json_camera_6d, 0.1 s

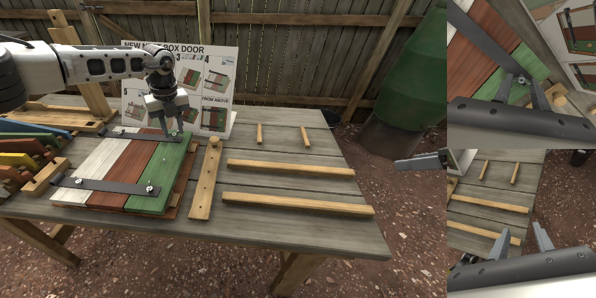R 376 26 380, -20 19 96, 95 -20 23, 44. L -154 -55 594, 0 74 68, 90 -29 31, 34. Base. Head 12 42. Camera 435, 0 -74 -67
{"right": {"position": [0.376, 0.026, 0.380], "rotation": [-0.240, -0.960, 0.142, 0.951, -0.203, 0.234], "gripper": 0.044}, "left": {"position": [-0.154, -0.055, 0.594], "rotation": [-0.426, -0.610, 0.668, 0.905, -0.289, 0.313], "gripper": 0.034}, "base": [0.000, 0.000, 0.000], "head": [0.211, 0.734]}

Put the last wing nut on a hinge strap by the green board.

{"right": {"position": [0.376, 0.026, 0.380], "rotation": [-0.240, -0.960, 0.142, 0.951, -0.203, 0.234], "gripper": 0.044}, "left": {"position": [-0.154, -0.051, 0.599], "rotation": [-0.427, -0.611, 0.667, 0.904, -0.290, 0.313], "gripper": 0.000}, "base": [0.000, 0.000, 0.000], "head": [0.210, 0.733]}
